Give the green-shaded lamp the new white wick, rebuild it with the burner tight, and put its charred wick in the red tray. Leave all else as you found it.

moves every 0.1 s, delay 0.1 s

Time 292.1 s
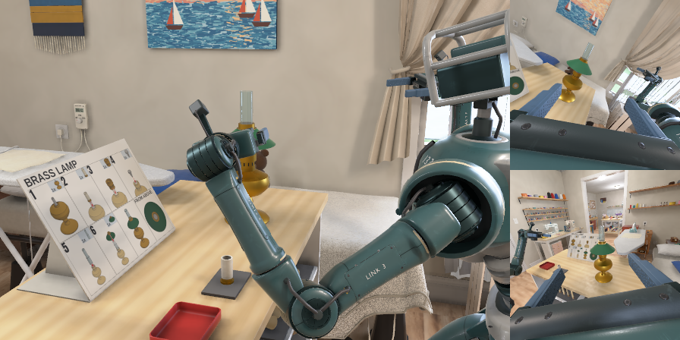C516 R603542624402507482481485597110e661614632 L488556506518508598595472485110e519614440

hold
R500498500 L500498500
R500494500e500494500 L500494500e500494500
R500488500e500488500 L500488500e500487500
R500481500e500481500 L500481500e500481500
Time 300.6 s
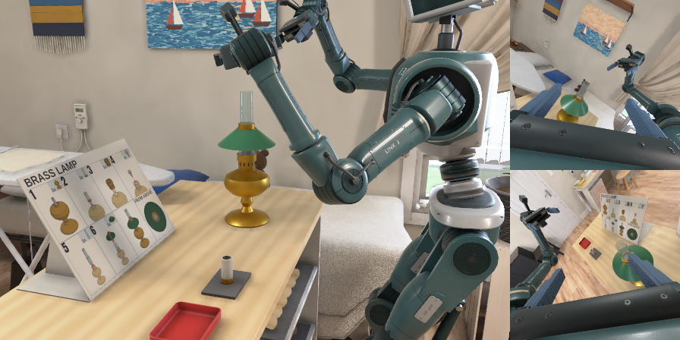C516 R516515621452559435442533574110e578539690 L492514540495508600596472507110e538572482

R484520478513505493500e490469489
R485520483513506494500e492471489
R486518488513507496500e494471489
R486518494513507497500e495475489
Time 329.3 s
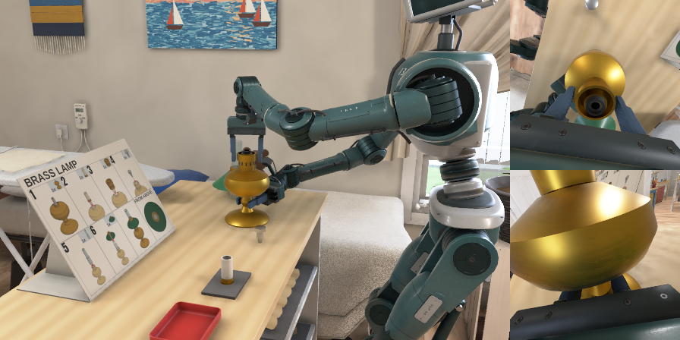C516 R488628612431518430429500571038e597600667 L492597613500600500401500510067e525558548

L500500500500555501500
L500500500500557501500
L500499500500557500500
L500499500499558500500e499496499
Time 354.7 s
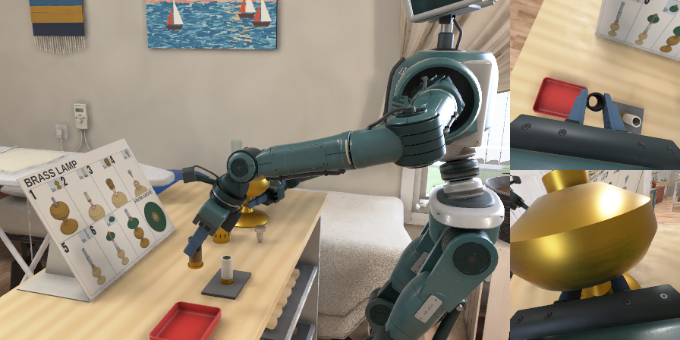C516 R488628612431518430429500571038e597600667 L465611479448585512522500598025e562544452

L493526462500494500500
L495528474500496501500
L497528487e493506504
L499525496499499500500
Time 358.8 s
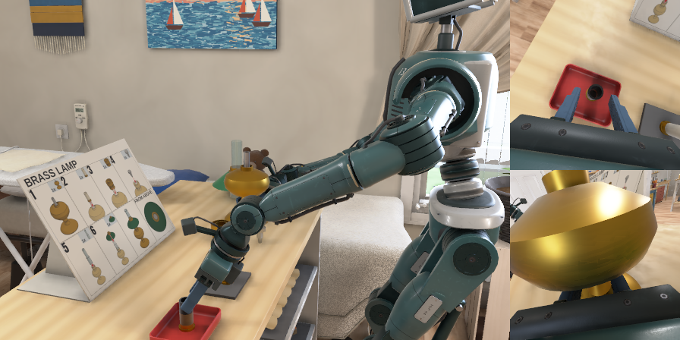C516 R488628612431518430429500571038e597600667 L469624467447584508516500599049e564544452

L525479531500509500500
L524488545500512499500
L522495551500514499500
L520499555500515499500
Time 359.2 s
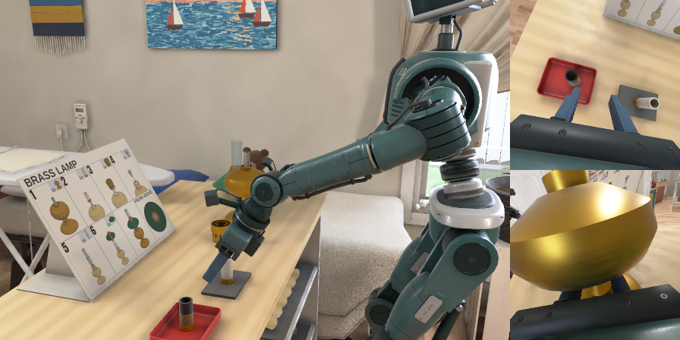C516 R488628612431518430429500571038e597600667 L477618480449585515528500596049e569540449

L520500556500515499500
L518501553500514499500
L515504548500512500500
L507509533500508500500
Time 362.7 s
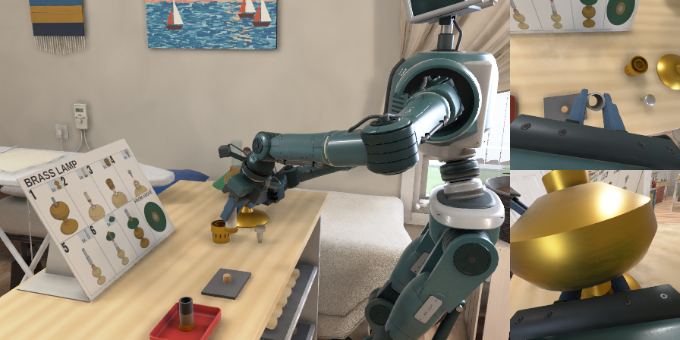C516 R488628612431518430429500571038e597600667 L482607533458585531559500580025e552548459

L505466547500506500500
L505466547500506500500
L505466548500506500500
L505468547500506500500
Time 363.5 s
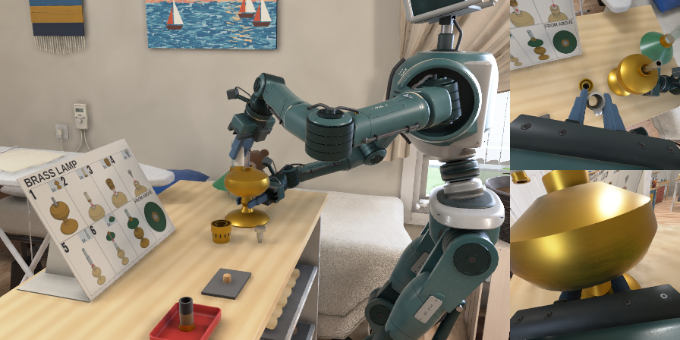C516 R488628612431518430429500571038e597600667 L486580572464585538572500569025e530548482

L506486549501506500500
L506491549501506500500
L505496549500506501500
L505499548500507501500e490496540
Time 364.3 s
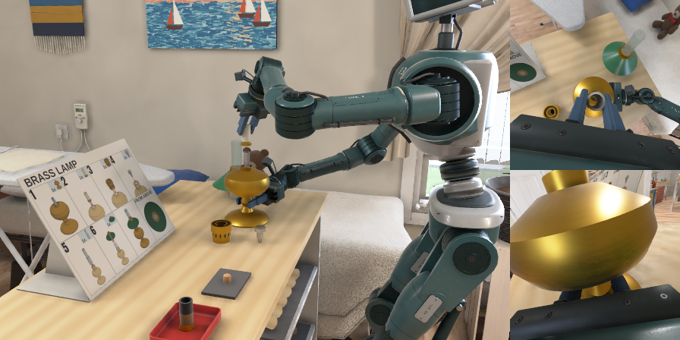C516 R488628612431518430429500571038e597601667 L490576613471585543583500555025e518545518

L500511501
hold
hold
hold
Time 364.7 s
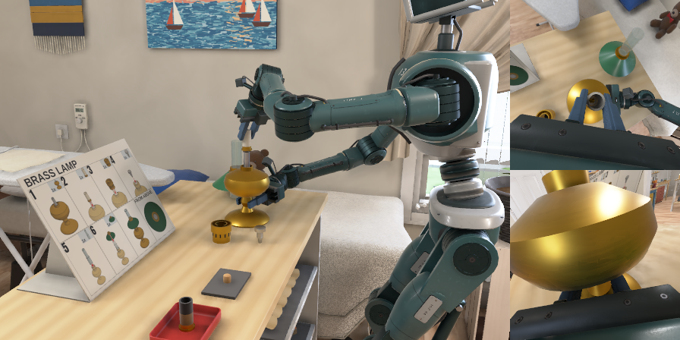C516 R488628612431518430429500571038e597600667 L491579614471585544584500555025e518547518

hold
L500501500
L500502500
L500504500
L500505500
L500506500
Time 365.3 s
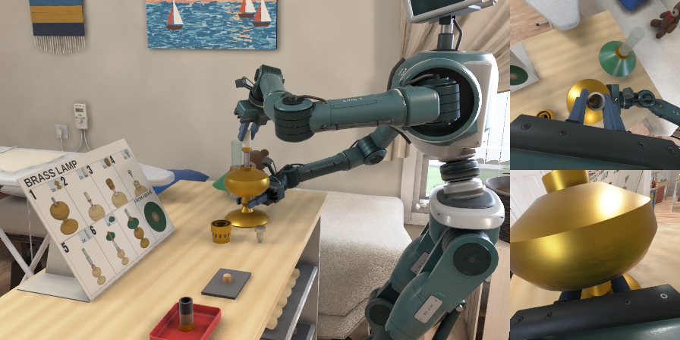C516 R488628612431518430429500571038e597600667 L491580614471585544583500555025e518547518

L500506500
L499506500
L500506500
L500505500
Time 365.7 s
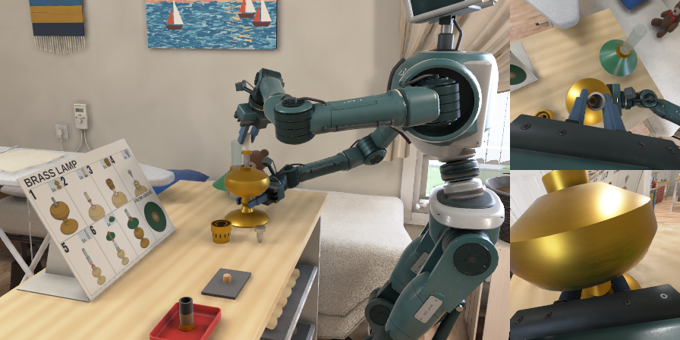C516 R488628612431518430429500571038e597600667 L490583614471585544583500555025e519549517

L500505500
L500506500
L500506500
L500505500
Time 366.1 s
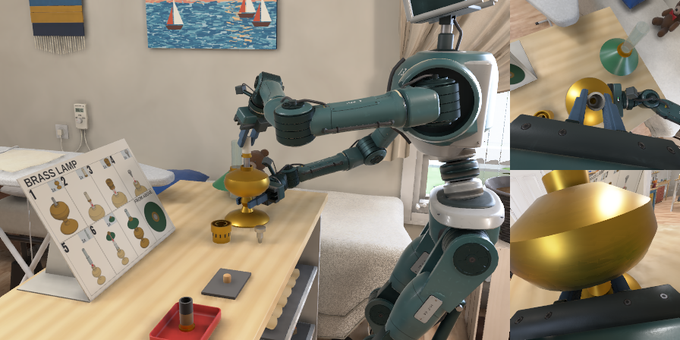C516 R488628612431518430429500571038e597600667 L491585614471585544583500555025e519550517

L500505500
L500506500
L500506500
L500506500
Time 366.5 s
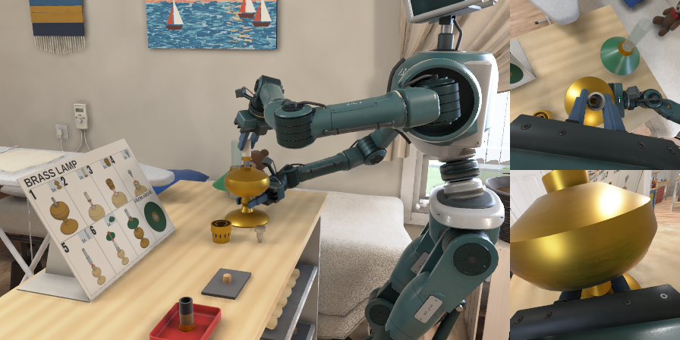C516 R488628612431518430429500571038e597600667 L491587614471585544584500555025e519551517

L500506500
L500506500
L500505500
L500505500
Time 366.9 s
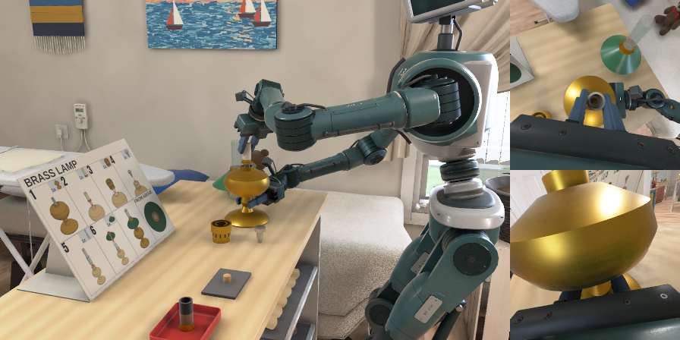C516 R488628612431518430429500571038e597600667 L491590614471585544583500555025e519552517

L499506500
L499506500
L500506500
L500506500
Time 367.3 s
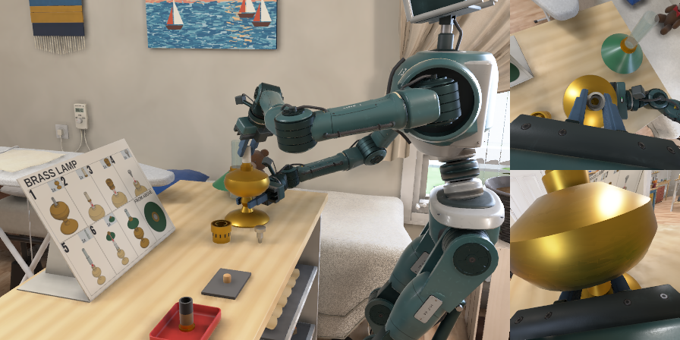C516 R488628612431518430429500571038e597600667 L490592614471585544584500555025e519553517

L500506500
L500505500
L500505500
L500506500
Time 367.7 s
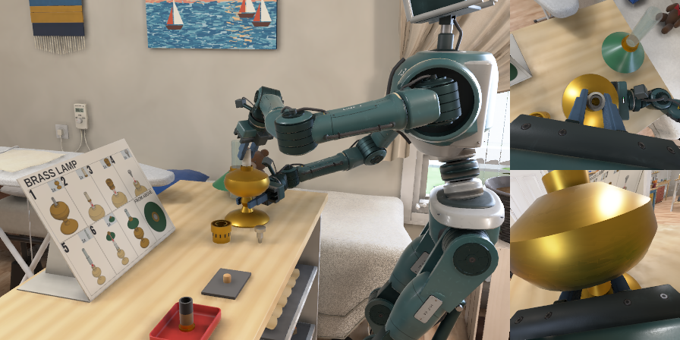C516 R488628612431518430429500571038e597600667 L491594614471585544584500555025e520554517

L500506500
L500500500
hold
hold
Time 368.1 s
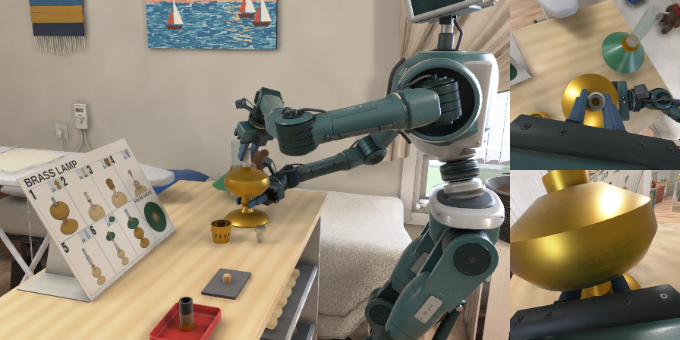C516 R488628612431518430429500571038e597600667 L491595614471585544583500555025e520555517

hold
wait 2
L500500500500500500517
hold
hold
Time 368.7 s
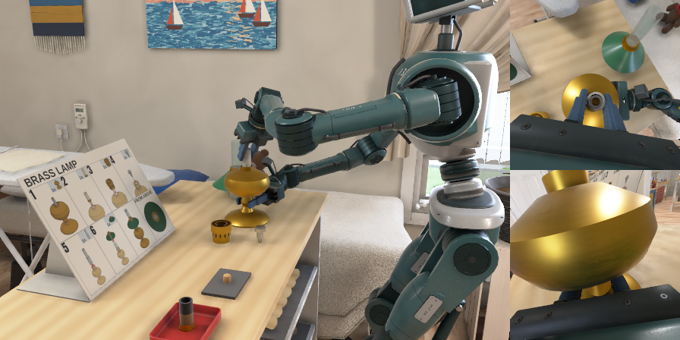C516 R488628612431518430429500571038e597600667 L491595614471585544583500555031e520554517

hold
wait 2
L502493496
L505486492500500500508
L506476485499498499500
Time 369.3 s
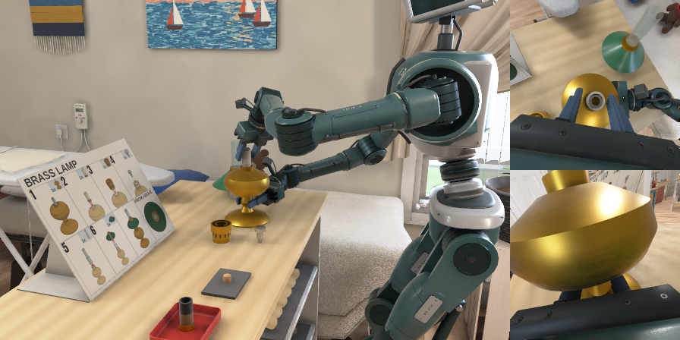C516 R488628612431518430429500571038e597600667 L491593613471585544583500555042e520553515

L506473480498495498511
L500479477498489496500
L494489479497485495505
L490497481496483494500
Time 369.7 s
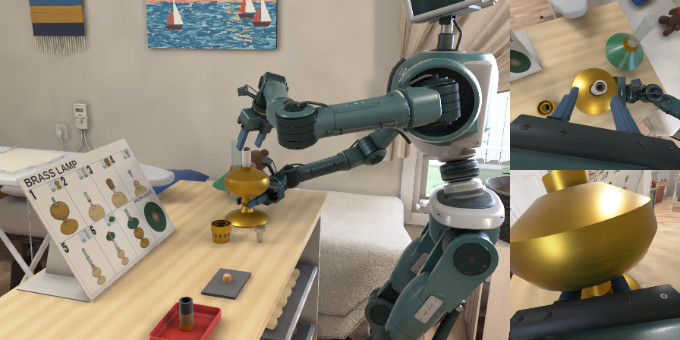C516 R488628612431518430429500571038e597600667 L492584606470586540579499562056e519549511

L488500483496482494504
L488502483497482494500
L488503483497482494504
L488503483496483494500
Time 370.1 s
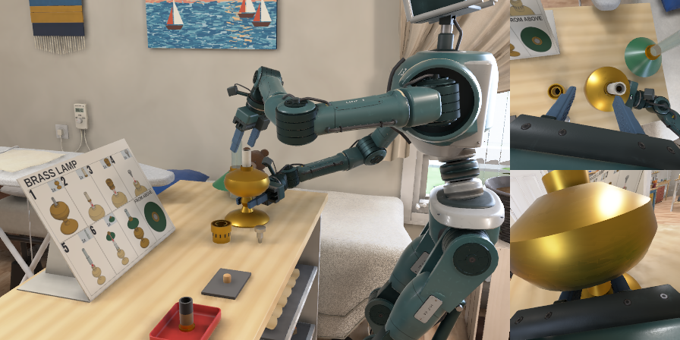C516 R488628612431518430429500571038e597600667 L488584599469591528561496579064e519547511

L488503483496483494504
L489505483497482494500
L489507483497482494503
L490509484497482494500
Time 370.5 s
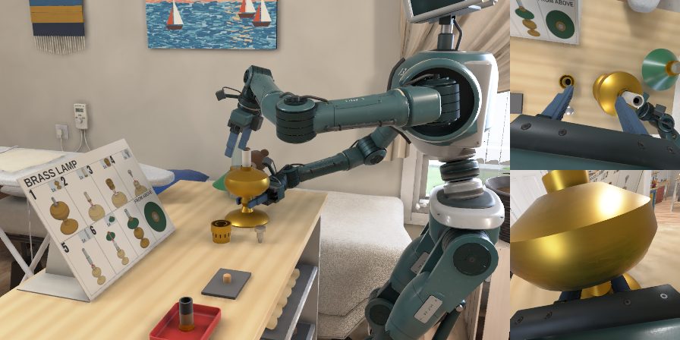C516 R488628612431518430429500571038e597600667 L483585592472595516538496592072e519547512

L491511485497483494503
L492515486498483494500
L492518486498483494500
L493523487499482493500
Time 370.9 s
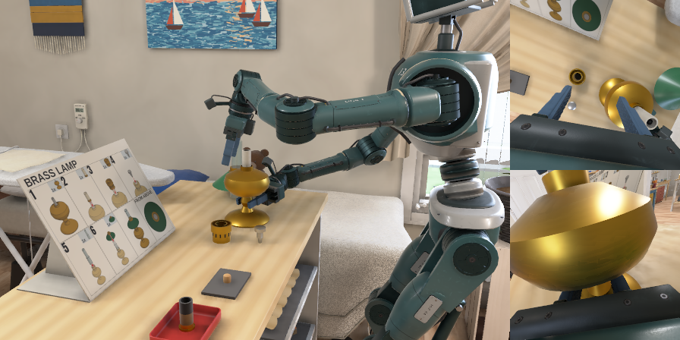C516 R488628612431518430429500571038e597600667 L479591584478598505510497599078e519548514

L494526488500482493500
L495532488500482494500
L496536489501483494500
L496540490501483494500
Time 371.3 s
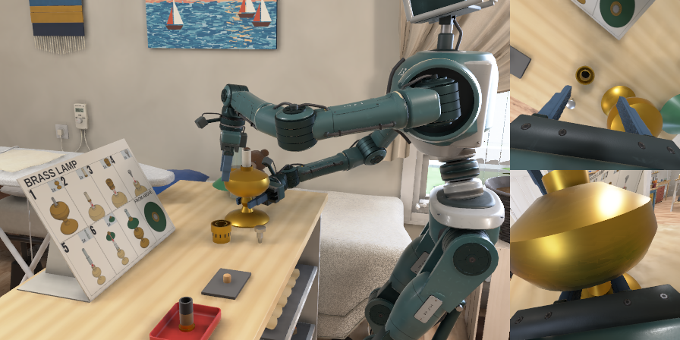C516 R488628612431518430429500571038e597600667 L477601580486599500488498599078e519552514

L497540491501483494500
L497540491501483494500
L497536492502485494500
L498527494501488496500
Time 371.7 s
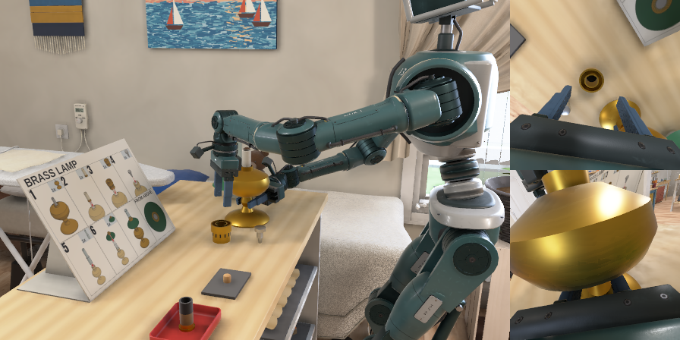C516 R488628612431518430429500571038e597600667 L475619575496600499461499592078e521561516

L499518496501492497500
L499509498
L500503499500499500500
hold
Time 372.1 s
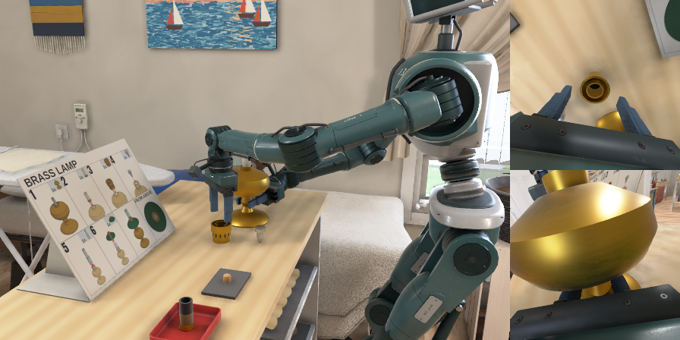C516 R488628612431518430429500571038e597600667 L475626574500600501452500588078e522563516

hold
L500505500
L500512500500500500497
L500519500
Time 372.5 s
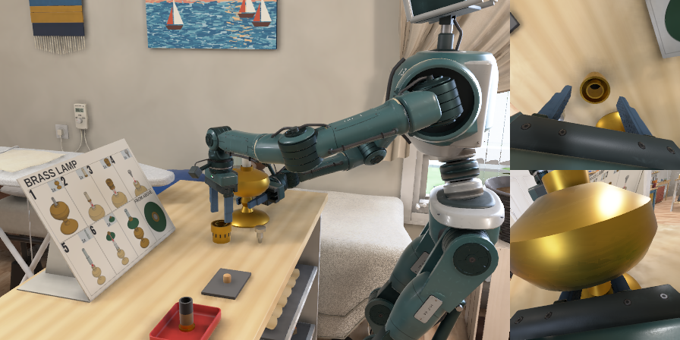C516 R488628612431518430429500571038e597600667 L475626574500600500452500588078e522564516

L500523500
L500521501
L500516500
hold
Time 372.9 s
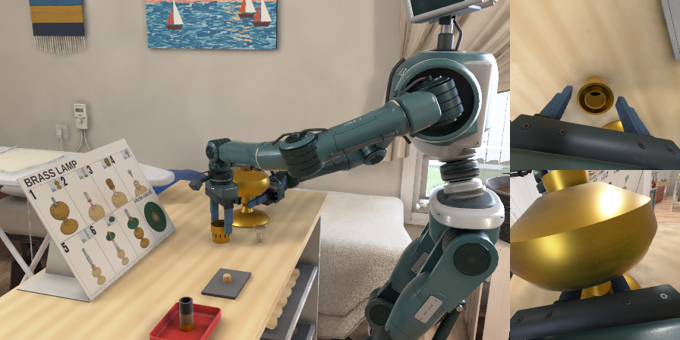C516 R488628612431518430429500571038e597600667 L475635574500600500452500588075e523567518

L500502500
hold
L500500500500500500460
L500500500500500500460
L500500500500500500460
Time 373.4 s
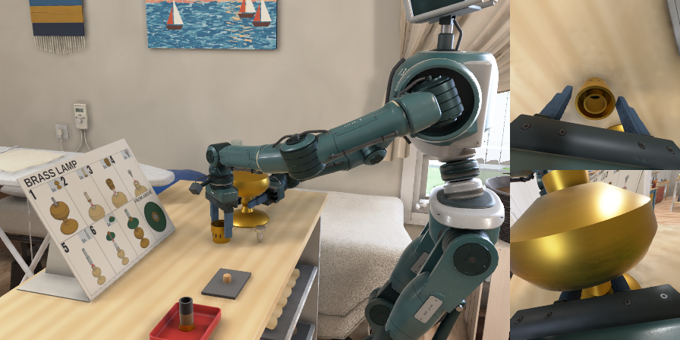C516 R488628612431518430429500571038e597600667 L475637574500600500452500588070e524568519

L500500500500500500460
L500500500500500500460
L500500500500500500490
L500500500500500500490
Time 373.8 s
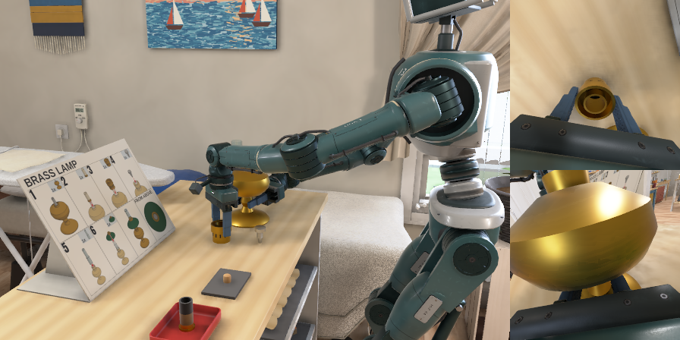C516 R488628612431518430429500571038e597600667 L475637574500600500452500588057e524568519

L500500500500500500490
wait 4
L500492500
L500483500500499500500
L500468502500495500500
L502458504500491500500
L503450506500488500500
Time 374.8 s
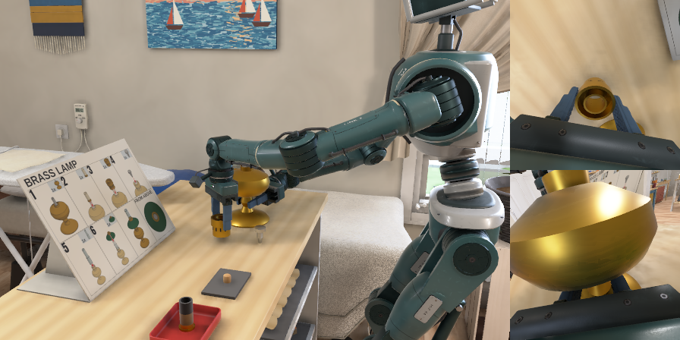C516 R488628612431518430429500571038e597600667 L475630574500600500449500586057e523565517

L504447507500486499500
L504446507500484499500
L504447508500484500500
L504446508500484500500
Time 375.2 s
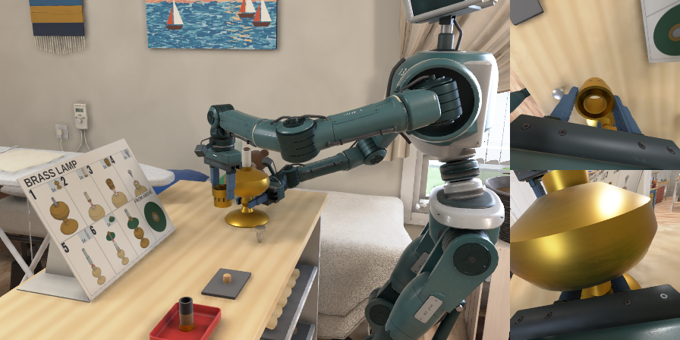C516 R488628612431518430429500571038e597600667 L476609577500600500433500575057e520557516

L504447509500484500500
L506450513500483500500
L508455519500482500500e496470517
L511465526500482499500e498469519
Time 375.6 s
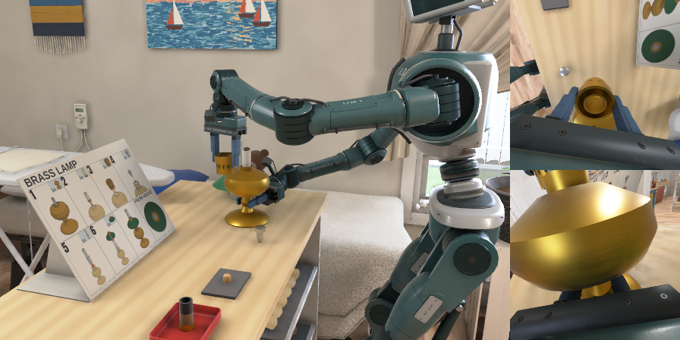C516 R488628612431518430429500571038e597600667 L479585582499600500416499554057e518545521

L514473532500482500500e500472524
L516485537500482500500e502483528
L517493540501483500500
L518499541501484500500
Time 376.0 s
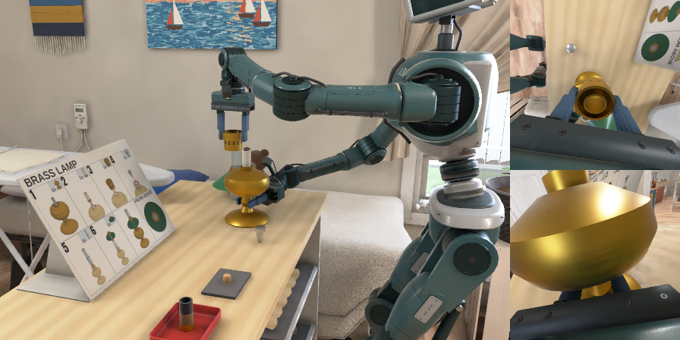C516 R488628612431518430429500571038e597600667 L484575596500600500405500530057e518536533

L517502540500486500500
L514509533500489500500
L511515525500491500500
L506518512
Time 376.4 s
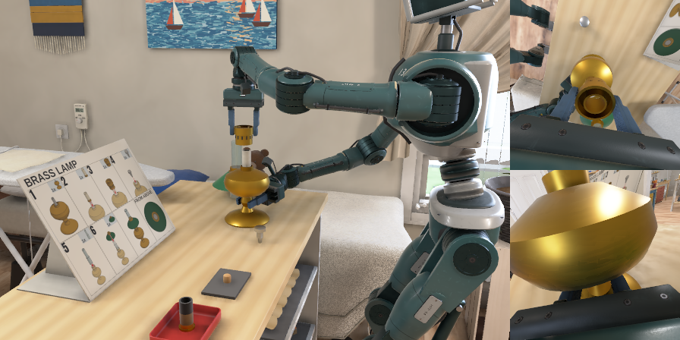C516 R488628612431518430429500571038e597600667 L491578611500600500401500512057e521537545

L502517504
L500511500
hold
hold
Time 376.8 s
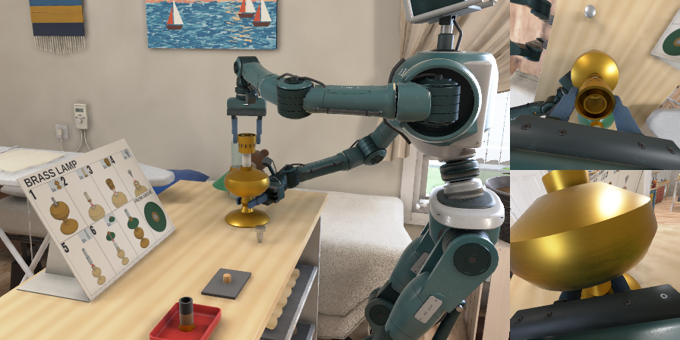C516 R488628612431518430429500571038e597600667 L492583613500600500400500509057e521540545

hold
L499500500
hold
L499501500
hold
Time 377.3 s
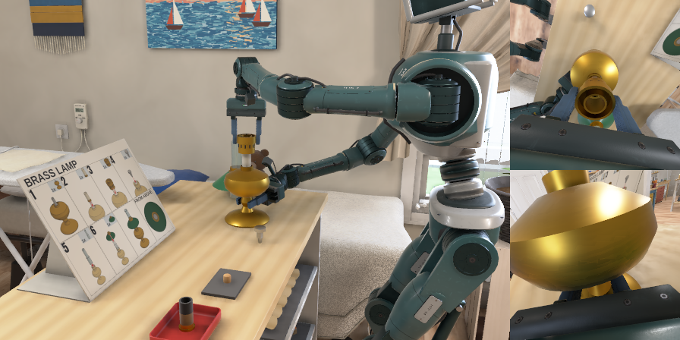C516 R488628612431518430429500571038e597600667 L491584613500600500400500510057e521540545

L500502500
L500504500
L500506500
L500506500
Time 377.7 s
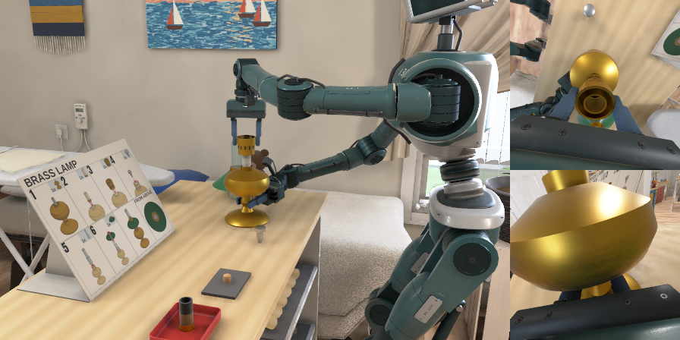C516 R488628612431518430429500571038e597600667 L491585613500600500400500510057e521540545

L500505500
L500505500
L500505500
L500505500
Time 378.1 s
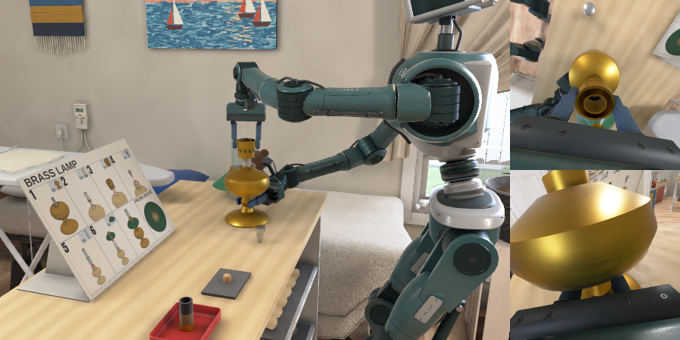C516 R488628612431518430429500571038e597600667 L491587613500600500400500510057e521541545

L500505500
L500505500
L500506500
L500506500
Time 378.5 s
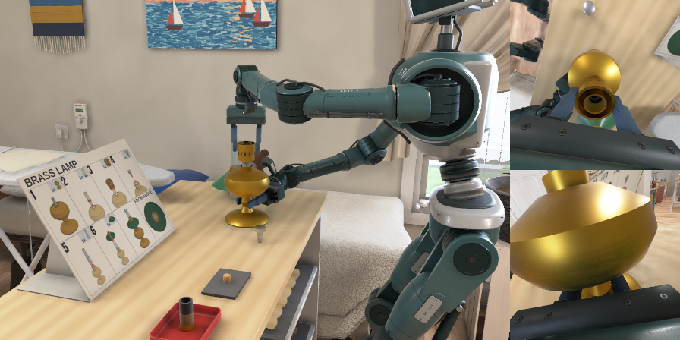C516 R488628612431518430429500571038e597600667 L491589613500600500400500510057e521542545

L500505500
L500505500
L500505500
L500505500
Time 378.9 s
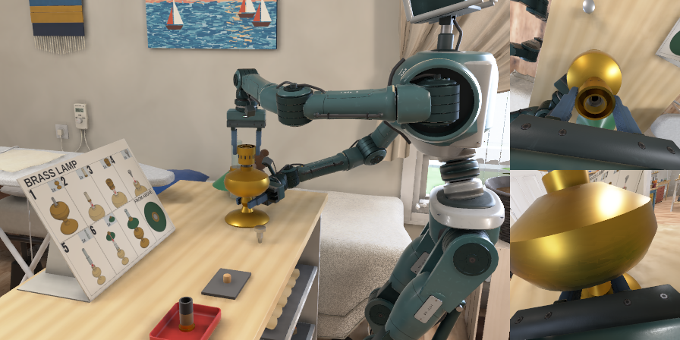C516 R488628612431518430429500571038e597600667 L492592613500600500400500510057e521544545

L500505500
L500506500
L500506500
L500505500
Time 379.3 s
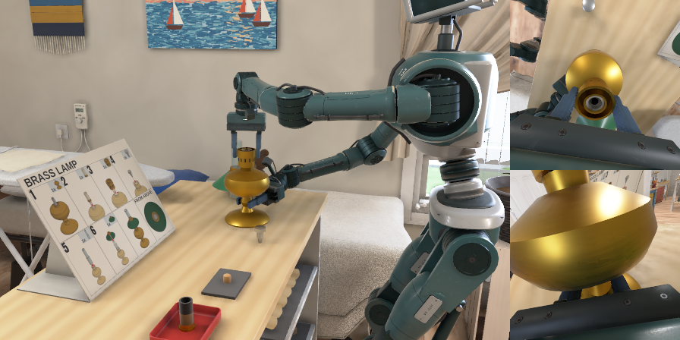C516 R488628612431518430429500571038e597600667 L492594613500600500400500510057e521545545

L500507500
L500500500
hold
hold
hold
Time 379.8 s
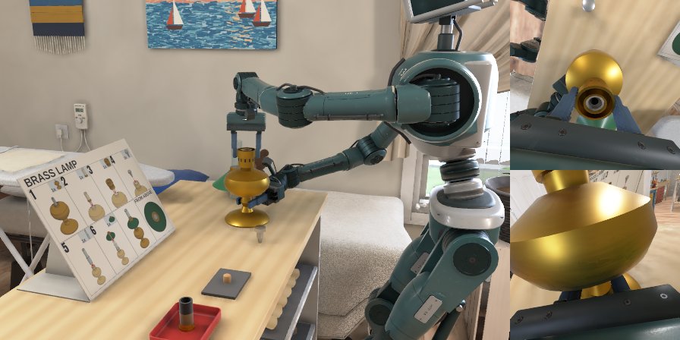C516 R488628612431518430429500571038e597600667 L491594613500600500400500510057e521545545

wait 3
L501498499
L501497499
L501498499
L500501500
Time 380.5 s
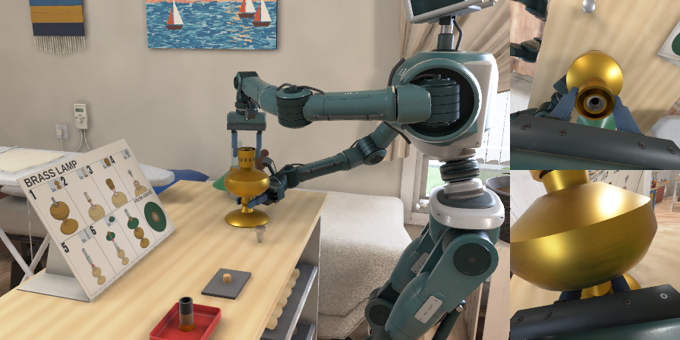C516 R488628612431518430429500571038e597600667 L492593613500600500400500510057e521545544

L500503500
L500505500
L500505500
L500505500
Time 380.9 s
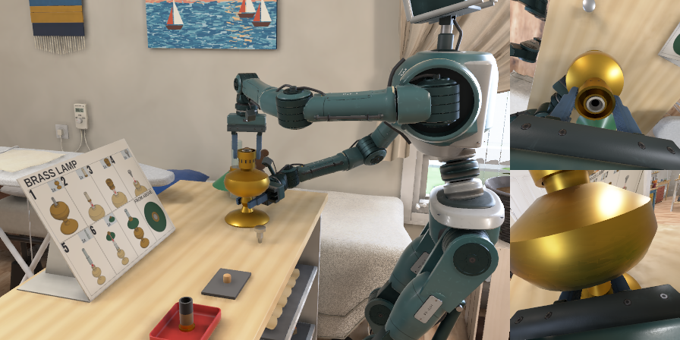C516 R488628612431518430429500571038e597600667 L492595613500600500400500510057e521546544

L500505500
L500505500
L500506500
L500508500
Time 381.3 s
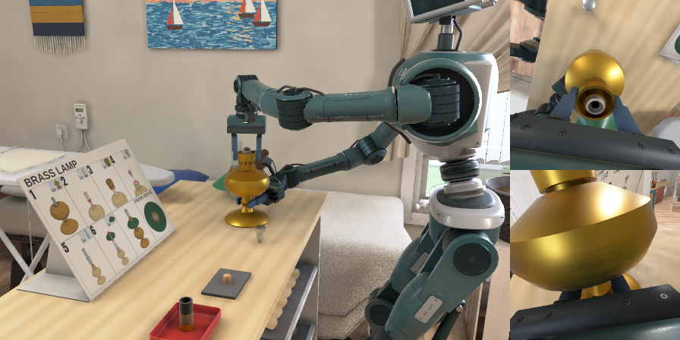C516 R488628612431518430429500571038e597600667 L492596613500600500400500510057e521546544

L500500500
hold
hold
hold
hold
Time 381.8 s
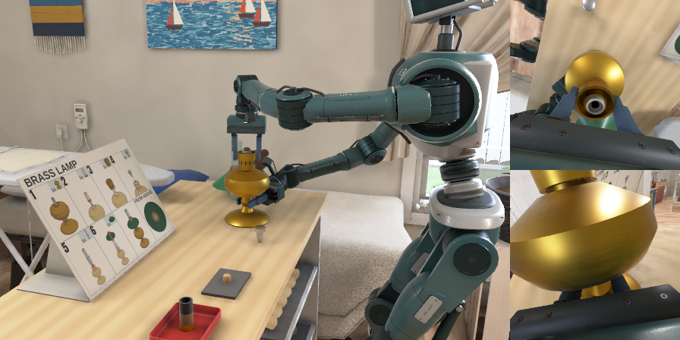C516 R488628612431518430429500571038e597600667 L492596613500600500400500510057e521546544

hold
L500500499500521500500
L500501499500543500500
L500501500500553500500
L500501500500554500500
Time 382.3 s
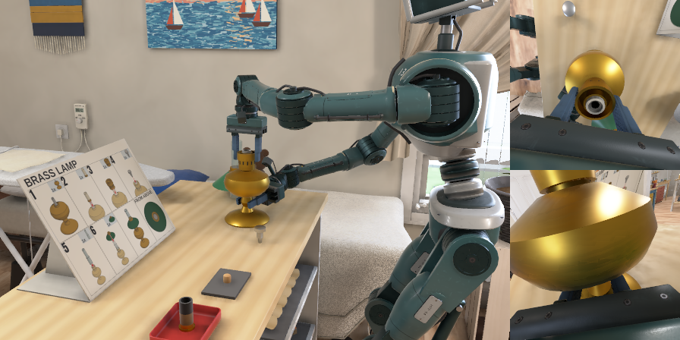C516 R488628612431518430429500571038e597600667 L492596613500600500416500555057e521545544

L500501500500554500500
L500501500500554501500
L500501500500555501500
L500501500499554501500
